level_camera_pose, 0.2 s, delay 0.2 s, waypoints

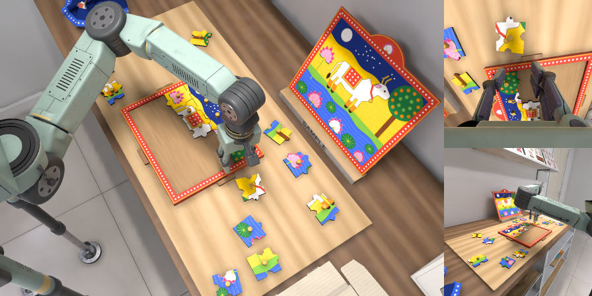R 36 864 435, 0 100 0, -93 0 -37, 50. Base. Camera 1764, 0 88 47, 100 0 0
R509716359500600500407500463050 B500500500

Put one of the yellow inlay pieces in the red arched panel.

R516716349500600500407500463050 B499500500
